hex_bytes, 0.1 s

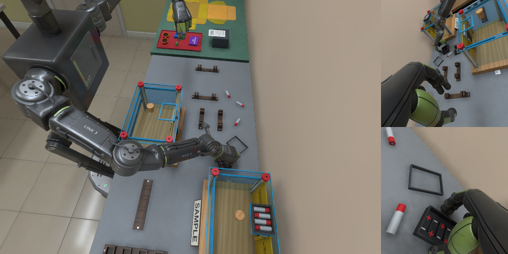R 180 866 397, 0 100 -1, 98 0 18, 67, tips 15 5 124, 24 86 125, 6 87 126, -10 40 66, -22 39 59. L -38 579 915, 2 100 -8, -32 8 94, 33, tips 15 -23 124, 24 -71 126, 6 -71 125, -10 -40 66, -21 -39 60. Base. Camera 892, 2 83 55, 100 -3 0

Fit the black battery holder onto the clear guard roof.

7FD80581980080080063F80080D8008007EC8008007ED800800800800800800800800800800800800800A68800800800800800800800800800800800800800800800800800800
